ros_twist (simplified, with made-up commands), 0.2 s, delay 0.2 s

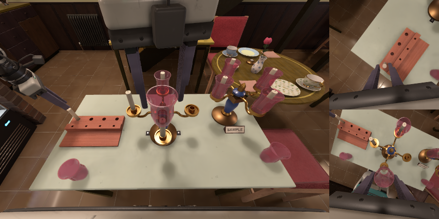R 333 6 370, 0 0 -100, 26 -96 0, 68. L 521 468 142, 15 -15 -98, -71 -71 0, 32. Base. Head 0 50. Camera 147 0 551, 64 0 -77, 0 -100 0

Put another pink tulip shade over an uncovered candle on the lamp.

right_twist: {linear: {x: -0.001, y: -0.001, z: -0.162}, angular: {x: 0.00, y: 0.00, z: 0.00}}
right_gripper: {position: 0.065}
left_twist: {linear: {x: 0.000, y: 0.000, z: 0.000}, angular: {x: 0.00, y: 0.00, z: 0.00}}
left_gripper: {position: 0.032}
cmd_vel: {linear: {x: 0.000, y: 0.000}, angular: {z: 0.00}}
head: {pan: 0.00, tilt: 0.00}
